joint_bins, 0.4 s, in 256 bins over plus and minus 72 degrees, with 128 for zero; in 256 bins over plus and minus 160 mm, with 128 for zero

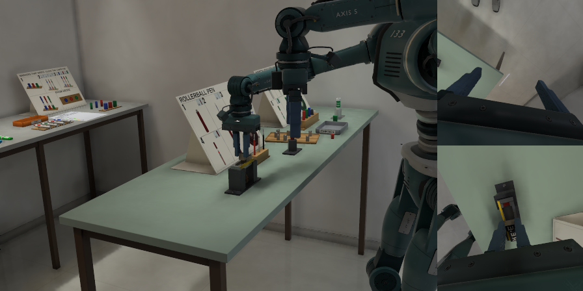R joints 74 11 -82 64 -106 87 -14, 548 -44 113, 0 1 -100, 91 -41 0, 19. L joints -26 118 25 101 114 -82 21, 419 407 306, 0 0 -100, 0 100 0, 110. Torso joints 494. Base. Camera 487 1412 543, 9 -96 -27, -100 -8 -4

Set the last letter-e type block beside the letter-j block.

127 127 127 126 127 126 127 0 128 128 128 128 128 128 128 255 128 128 128 128
